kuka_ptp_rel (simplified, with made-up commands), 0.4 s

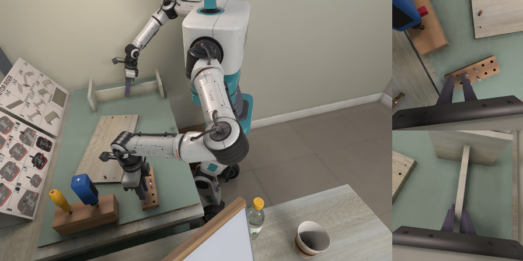R joints 92 20 -127 76 -90 37 30, 596 -104 799, 30 17 -94, 50 -87 0, 16. L joints 98 117 -121 121 74 -72 22, 210 505 822, 0 0 -100, 25 -97 0, 23. Torso joints 382. Base. Camera -105 863 1534, 20 -69 -69, -97 -25 -4

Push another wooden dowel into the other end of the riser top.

R: GRIP(0.0)
L: PTP_REL {A1 -0.37, A2 -0.91, A3 -1.87, A4 -0.94, A5 -0.72, A6 2.20, A7 0.41}
